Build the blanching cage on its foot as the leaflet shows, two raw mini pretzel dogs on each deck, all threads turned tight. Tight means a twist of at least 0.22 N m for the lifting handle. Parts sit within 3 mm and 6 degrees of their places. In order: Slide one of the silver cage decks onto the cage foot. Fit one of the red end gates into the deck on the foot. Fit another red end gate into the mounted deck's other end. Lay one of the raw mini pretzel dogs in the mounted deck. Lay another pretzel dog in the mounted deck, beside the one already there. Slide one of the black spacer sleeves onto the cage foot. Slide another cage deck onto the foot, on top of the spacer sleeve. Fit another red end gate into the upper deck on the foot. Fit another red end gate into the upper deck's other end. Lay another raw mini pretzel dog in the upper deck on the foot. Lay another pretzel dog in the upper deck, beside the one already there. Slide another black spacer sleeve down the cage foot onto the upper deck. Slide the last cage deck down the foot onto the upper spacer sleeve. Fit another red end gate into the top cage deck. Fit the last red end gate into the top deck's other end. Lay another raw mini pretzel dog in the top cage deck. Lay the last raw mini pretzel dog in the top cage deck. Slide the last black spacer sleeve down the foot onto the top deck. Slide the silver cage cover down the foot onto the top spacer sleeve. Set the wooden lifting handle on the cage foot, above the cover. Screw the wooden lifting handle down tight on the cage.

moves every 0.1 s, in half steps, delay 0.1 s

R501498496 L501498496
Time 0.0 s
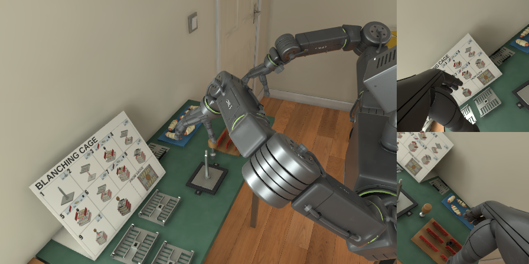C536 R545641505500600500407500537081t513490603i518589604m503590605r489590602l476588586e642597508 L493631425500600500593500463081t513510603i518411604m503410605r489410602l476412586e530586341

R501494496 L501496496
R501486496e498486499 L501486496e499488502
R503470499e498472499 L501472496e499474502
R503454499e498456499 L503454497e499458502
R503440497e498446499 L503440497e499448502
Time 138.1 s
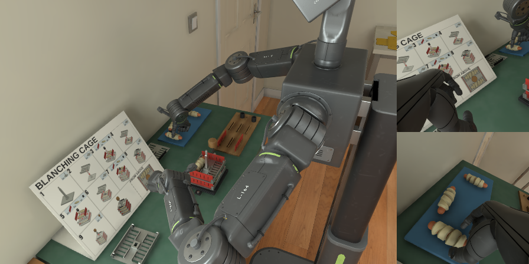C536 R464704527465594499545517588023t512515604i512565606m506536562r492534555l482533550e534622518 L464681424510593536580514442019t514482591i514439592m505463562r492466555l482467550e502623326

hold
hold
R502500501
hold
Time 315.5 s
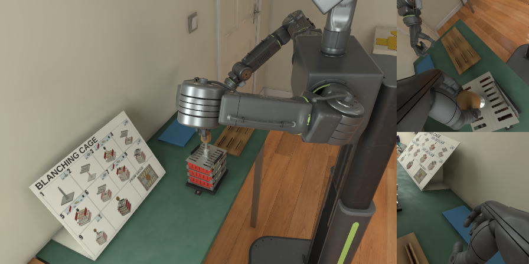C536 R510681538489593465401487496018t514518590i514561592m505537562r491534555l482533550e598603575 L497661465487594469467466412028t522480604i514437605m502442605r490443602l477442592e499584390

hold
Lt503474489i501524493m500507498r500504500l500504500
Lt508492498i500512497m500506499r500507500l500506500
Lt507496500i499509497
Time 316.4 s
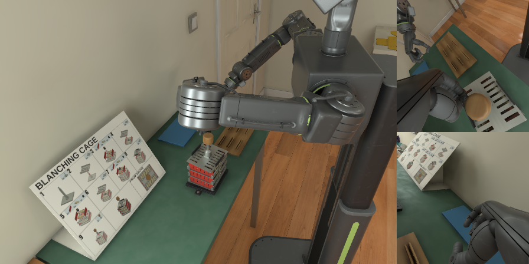C536 R510681538489593465401486496018t514518590i514561592m505537562r491534555l482533550e598603575 L498661465484594470459466415000t510451594i517455602m504449604r490450602l477448592e499585390

hold
Lt504497498i500507497
hold
L502496494t501518510i501491504m500501501r500503500l500504500
L502482494t501516510m500503501r500505500l500506500
L502462494i500492503m500504500r500505500l500506500
L502448494t501504503m500505500r500505500l500505500
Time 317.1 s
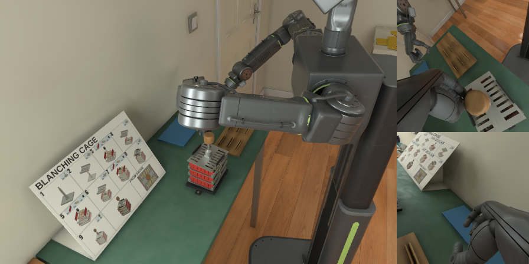C536 R510681538489593465401486496018t514518590i514561592m505537562r491534555l482533550e598603575 L498660466484594470459466415000t511461601i518447606m504450605r490453602l476451592e499585390

L502440494m500505500
L504452495t502498500i500503499m500505500
Lt502498499i499510497m500500499l501500500
L503488497t502494498i499511497m500501499
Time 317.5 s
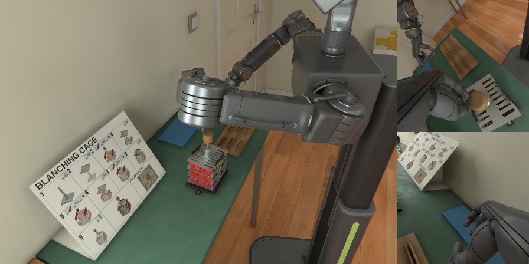C536 R510681538489593465401486496018t514518590i514561592m505537562r491534555l482533550e597603575 L498652465484594470459466415003t512465604i518444607m504456605r490457602l476456592e499581389

Lt501493498
Lt500500502i500501501m500503501
Li500501501
Lt500501501i500503501
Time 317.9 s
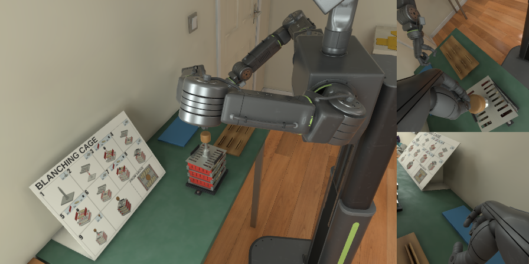C536 R510681538489593465401486496018t514518590i514561592m505537562r491534555l482533550e597603575 L498651465484594470459466415000t513462604i517452605m504456605r490458602l477456592e500581389

Li500505500
Lt500501499m500499499r500498500l500499500
Lt500507499i500496499m500493499r500493500l500493500
L501500498t500512500i500490500m500488500r500487500l499487500
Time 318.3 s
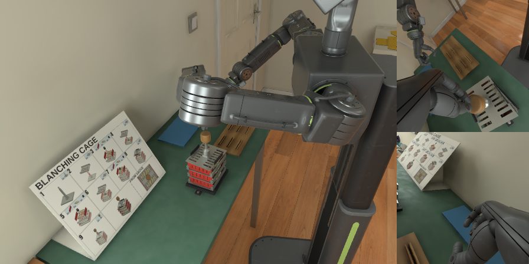C536 R510681538489593465401486496018t514518590i514561592m505537562r491534555l482533550e597603575 L498651465484594470459466415000t513465605i517455606m504457606r490457602l477455592e500581389

L501502496498498499500t500516500i500485500m500486500r500484500l500485500
L503502497t500518500i500482500m500486500r500483500l500485500
Lt500515500i500485500m500485500r500489500l500489500
L503502497500500500500t500509500r500491500l500491499
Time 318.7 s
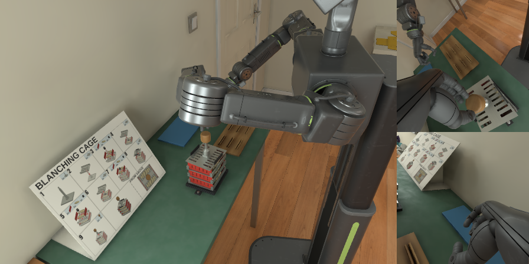C536 R510681538489593465401486496018t514518590i514561592m505537562r491534555l482533550e597603575 L498651465485594469460466415027t513481605i517441605m504442605r490440602l477439592e500581389

L503502497l500494499
hold
L503502497
L504502495
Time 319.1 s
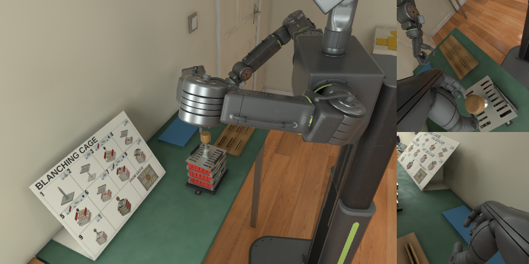C536 R510681538489593465401486496018t514518590i514561592m505537562r491534555l482533550e597603575 L498651465485594469460465415045t513490605i517431606m504432605r490431602l477430592e500581389

hold
L504502495
hold
hold
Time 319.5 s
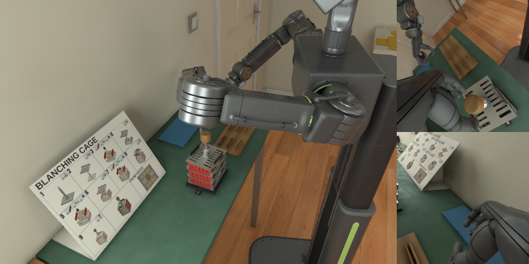C536 R510681538489593465401486496018t514518590i514561592m505537562r491534555l482533550e597603575 L498652465485594469460465415046t513490605i517431606m504432605r490431602l477429591e500581389

hold
L501512498e499504504
L501524498503502499500e498510508
L501534498e496516507
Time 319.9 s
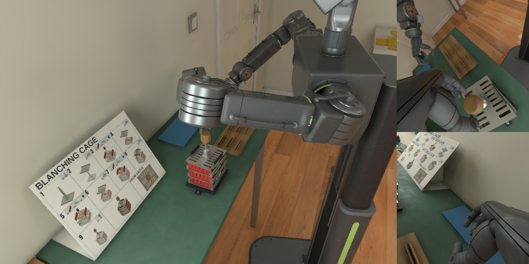C536 R510681538489593465401486496018t514518590i514561592m505537562r491534555l482533550e597603575 L498653465485594469460465415046t513490605i517431606m504432605r490431602l477429591e499581389

L501534498
L501534498500500500500
L501532498
L503524499
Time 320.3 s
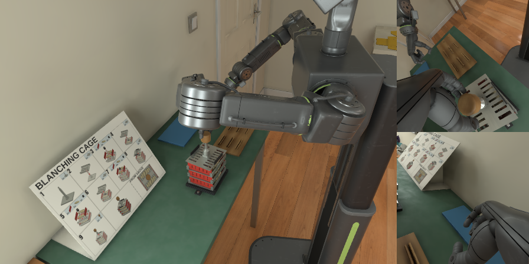C536 R510681538489593465401486496018t514518590i514561592m505537562r491534555l482533550e597603575 L498659465485594470459466415046t513490605i517431606m504432605r490431602l477429591e499584390

hold
hold
hold
hold
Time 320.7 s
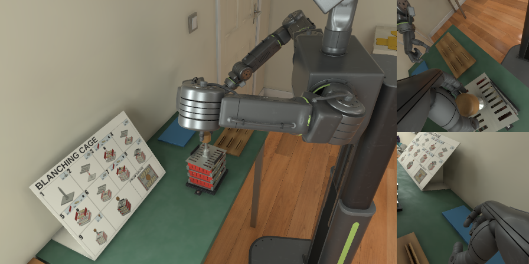C536 R510681538489593465401486496018t514518590i514561592m505537562r491534555l482533550e597603575 L498661465485594469459466415046t513490605i517431606m504432605r490431602l477429591e498585390

L501498496t500496500i500503500m500503500r500503500l500504500
Lt500494500i500505500m500505500r500505500l500506500
Lt500494500m500505500r500505500l500506500
Lt500495500i500505500m500505500r500505500l500506500
Lt500496500i500501500m500505500r500505500l500506500
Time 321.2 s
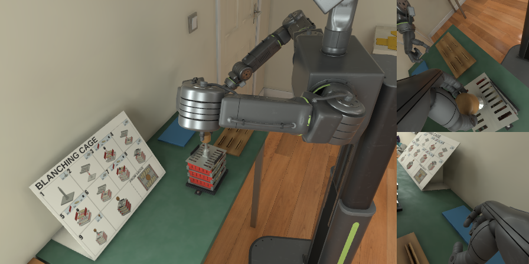C536 R510681538489593465401486496018t514518590i514561592m505537562r491534555l482533550e597603575 L498661465485594469459466415036t513484605i517435606m504437605r490436602l477436591e498585390

Lt500501500m500505500r500505500l500506500
L501498496500502500500t500493498i500505499m500502499r500504500l500502500
L501498496500506500500t502479494i500513497m500505498
Lt502473492i500515497m500506498
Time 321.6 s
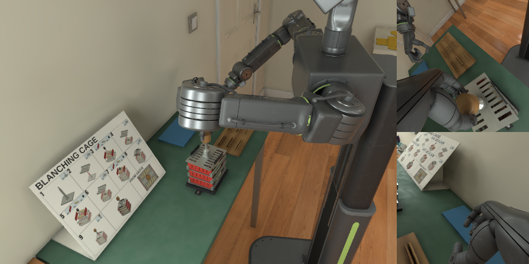C536 R510681538489593465401486496018t514518590i514561592m505537562r491534555l482533550e597603575 L498661465485594469459466415033t513483604i518436605m504438606r490442602l477441591e498585390

Lm500507498
L503498497499502502500t502475492i499516496m500509497r500502500l500501500
L503498499499502502500t502475492i499517496
hold
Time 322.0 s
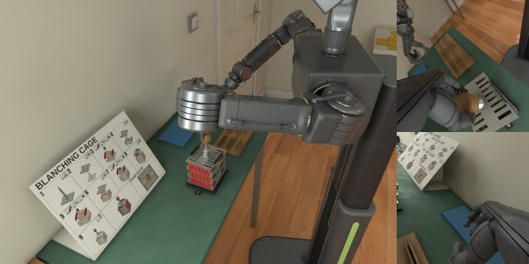C536 R510681538489593465401486496018t514518590i514561592m505537562r491534555l482533550e597603575 L498661464485594470457466416031t513481604i518436605m503438605r490443602l477441591e498586390

L503498499
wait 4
L504498499
hold
hold
Lt503471490i499518496
Lt503468487i499520494m501510497
Lt504466486i500522494
hold
L503498499500502500500
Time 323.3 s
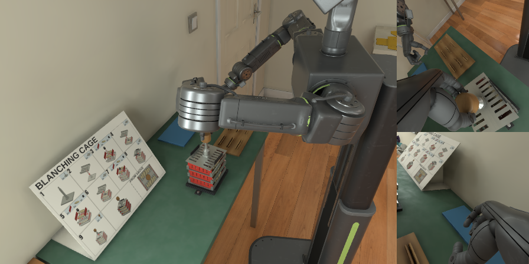C536 R510681538489593465401486496018t514518590i514561592m505537562r491534555l482533550e597603575 L498661465484594470456466417030t513481604i518437605m503439605r490444602l477442591e498586390

L503498497500514500500
L505498497500526500500
L505498497499538502500
L508498496497542501500
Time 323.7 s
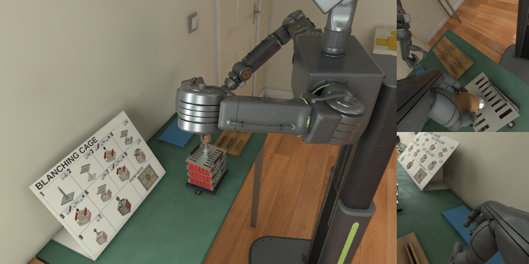C536 R510681538489593465401486496018t514518590i514561592m505537562r491534555l482533550e597603575 L498661465482594472450467420030t514480604i518437605m503439605r490444602l477442591e498586390

L508498496497542501500
L508498496497536501500t499467486
L506498496498528499500e499504508
L506498496498518499500t495467486
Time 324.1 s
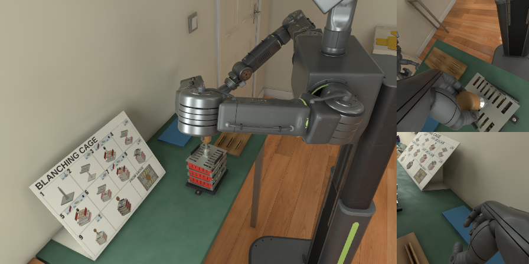C536 R510681538489593465401486496018t514518590i514561592m505537562r491534555l482533550e597603575 L498661465476594476435466432029t519480604i517436605m503440605r490444602l477442591e498589391

L506498496498512499500
Lt492467486
hold
hold
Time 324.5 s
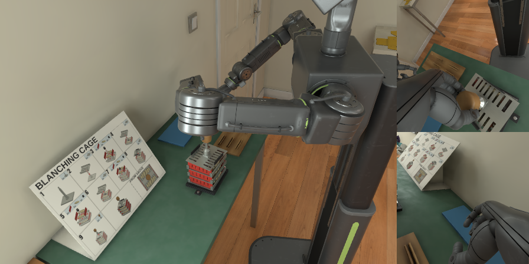C536 R510681538489593465401486496018t514518590i514561592m505537562r491534555l482533550e598603575 L498661465475594478431467435029t520480604i517436605m503441605r490444602l477442591e498589391

Lt497475491i500518496m501507498
Lt497491498i500506499m501502499
Lt500501500i500499500m500499500r500499500l500499500
L503500497i501499500m500498500r500498500l500498500
Lt500501500i501498500m500498500r500497500l500497500
Lt500501500i500497500m500498500r500497500l500497500
Lt499506500i500495500m500495500r500493500l500493500
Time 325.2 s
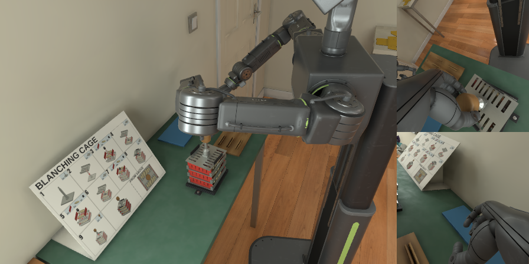C536 R510681538489593465401486496018t514518590i514561592m505537562r491534555l482533550e598603575 L498661465475594477431466436034t519483604i517434605m503438605r490442602l477440591e498589392

Lt496511500i500493500m501491500r500489500l500489500
Lt495508500i501496500m501494500r500490500
Lt495504500i501499500
L503496497t497500500i501502500
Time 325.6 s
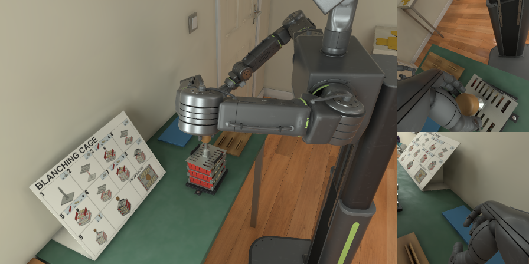C536 R510681538489593465401486496018t514518590i514561592m505537562r491534555l482533550e597603575 L498661465475594477431466436050t516492605i517428605m503430605r490432602l476429592e498589392

L503486497t498499500
L503472497i500502500
L503450497500492500500
L503430490500480500500
